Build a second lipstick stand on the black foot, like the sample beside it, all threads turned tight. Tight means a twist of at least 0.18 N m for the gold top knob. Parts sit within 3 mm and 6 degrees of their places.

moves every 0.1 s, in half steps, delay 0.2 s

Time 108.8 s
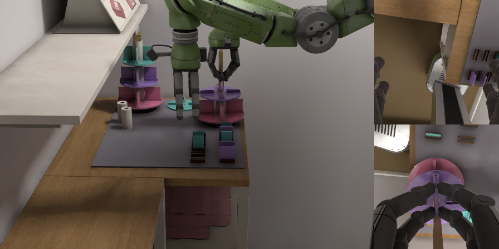C522 R525639693498600504400498494000t518493646i518507646m482507647r482493646e600599691 L497624592500600500495500600126t518574647i518426647m482426647r482574647e572580594

hold
R501506502500498500500
R498514505
R498518505500498500500
R501516502
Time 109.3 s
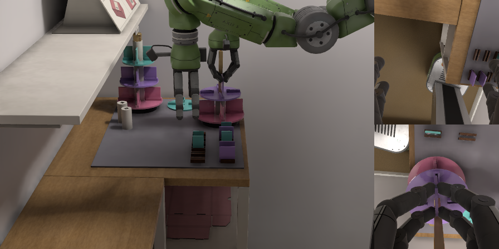C522 R525640694498600504400498494000t518493646i518507646m482507647r482493646e600599691 L497624592500600500495500600126t518574647i518426647m482426647r482574647e572580594

R503510501
hold
hold
hold
R502502499
R503508496
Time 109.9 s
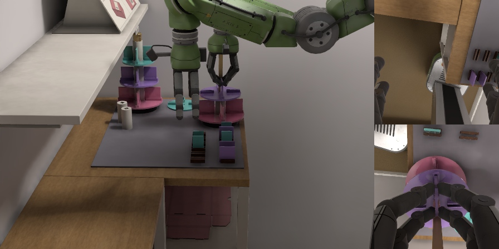C522 R525642694498600504400498493000t518493646i518507646m482507647r482493646e600600691 L497624592500600500495500600126t518574647i518426647m482426647r482574647e572580594

R503508496
R503506496t500509495i500486493m500486493r500514493
Rt500503499i500495498m500495498r500505498
Rt500499500i500501500m500501500r500499500
R503500501t500499500i500501500m500501500r500499500
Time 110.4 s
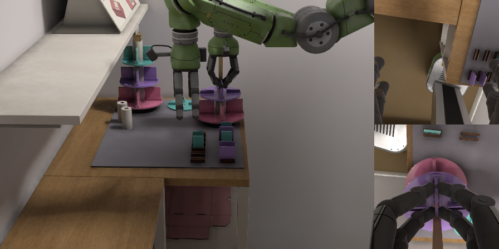C522 R525644693498600504400498493000t518492646i518508647m482508647r482492647e601601690 L497624592500600500495500600126t518574647i518426647m482426647r482574647e572580594

Rt500498500i500502500m500502500r500498500
Rt500498500i500502500m500502500r500498500
Rt500494500i500506500m500506500r500494500
Rt500495500
hold
hold
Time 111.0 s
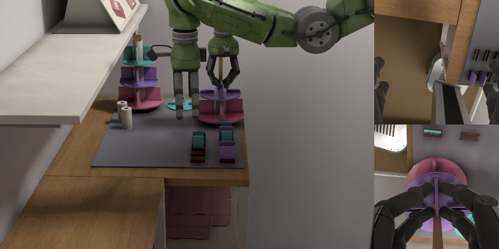C522 R525644693498600504400498493009t518487647i518512647m482512647r482488647e601601690 L497624592500600500495500600126t518574647i518426647m482426647r482574647e572580594

hold
hold
R503484501
R502468499498498501500
R502460486498490501500
R504462469500478500500
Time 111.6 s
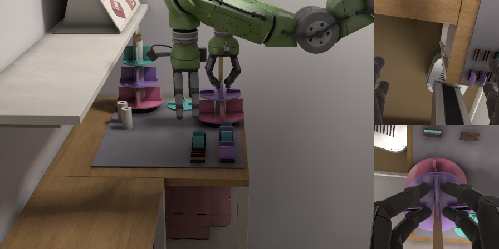C522 R525643693498600504400498493014t518485647i518515647m482515647r482485647e601601690 L497624592500600500495500600126t518574647i518426647m482426647r482574647e572580594

R509476442502460499500
R508490418502444499500
R508510400500430500500
R504522393500422500500e496500484
R503536391500420500500e493502481
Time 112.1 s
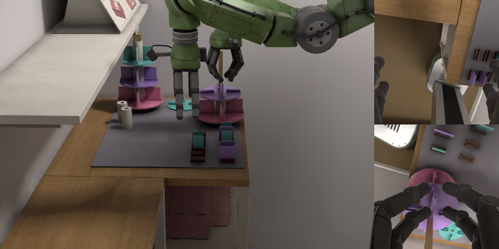C522 R526636679497600504408499461014t518485647i518515647m482515647r482485647e600598688 L497624592500600500495500600126t518574647i518426647m482426647r482574647e572580594

R501544390500420500500
R502554392498420501500
R501562394498422501500
R500566406498430501500
R499564422498442501500
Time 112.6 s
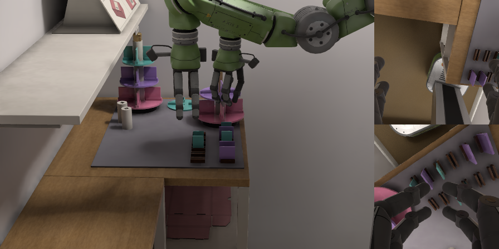C522 R526648651495600502457500410014t518485647i518515647m482515647r482485647e597599682 L497624592500600500495500600126t518574647i518426647m482426647r482574647e572580594

R500556446498460501500
R501546470498476501500
R501526488
hold
hold
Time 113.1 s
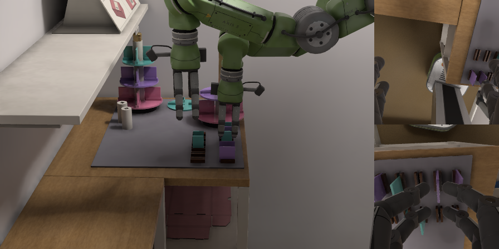C522 R526661636495600501494501400014t518485647i518515647m482515647r482485647e593600677 L497624592500600500495500600126t518574647i518426647m482426647r482574647e572580594

R504500503498500501500
R503500501
hold
hold
R501506502
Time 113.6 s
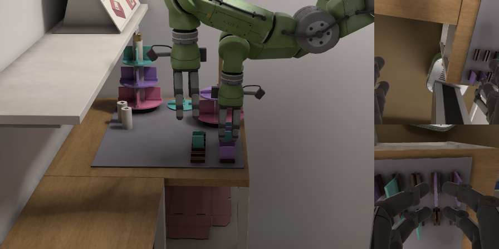C522 R526663635495600500495499400014t518485647i518515647m482515647r482485647e594601678 L497624592500600500495500600126t518574647i518426647m482426647r482574647e572580594

R500514504
R502518504
R503518501
R503516501
R501514502
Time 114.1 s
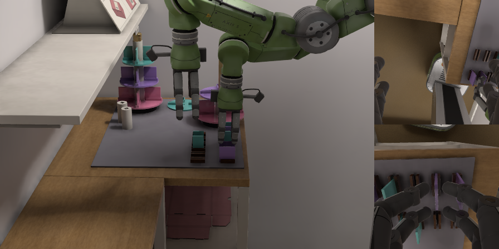C522 R525666635495600500495499400014t518485647i518515647m482515647r482485647e593601678 L497624592500600500495500600126t518574647i518426647m482426647r482574647e572580594

hold
hold
R503498501
Rt500505500i500494500m500494500r500506500
hold
Rt500505500i500494500m500494500r500506500
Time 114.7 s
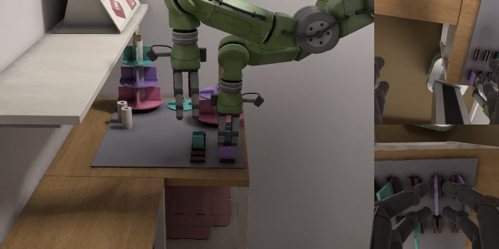C522 R525668635495600500495500400014t518485647i518515647m482515647r482485647e593602678 L497624592500600500495500600126t518574647i518426647m482426647r482574647e572580594

Rt500505500i500494500m500494500r500506500
Rt500505500i500494500m500494500r500506500
Rt500501500i500498499m500498499r500502499
Rt500505497i500491495m500491495r500509495
Rt500510494i500484491m500484491r500516491
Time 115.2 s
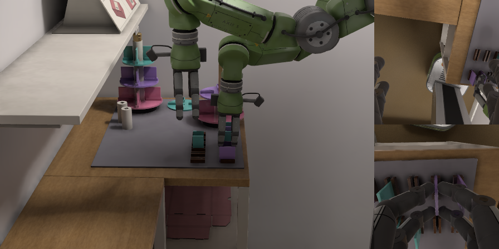C522 R525668635495600500495499400001t518491647i518508648m482509648r482491648e593602678 L497624592500600500495500600126t518574647i518426647m482426647r482574647e572580594

Rt500514493i500480489m500479489r500521489
Rm500480490r500520490
Rr500519490
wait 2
R503488501
R503476501
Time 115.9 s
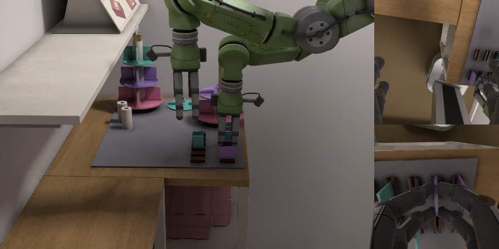C522 R525668635495600500495499400000t518492646i518507646m482507646r482493646e593602678 L497624592500600500495500600126t518574647i518426647m482426647r482574647e572580594

R503468505
R505464513
R509454531
R516446555
R527444580502498499500
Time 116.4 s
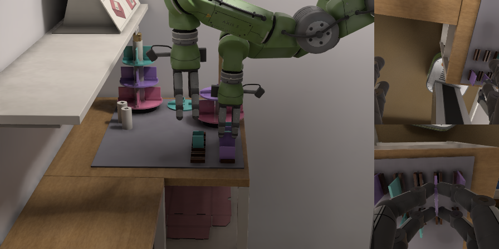C522 R526661637495600500495499400000t518492646i518507646m482507646r482493646e594601678 L497624592500600500495500600126t518574647i518426647m482426647r482574647e572580594

R535444601
R541448612
R542454615
R541458618502498499500
R537462618
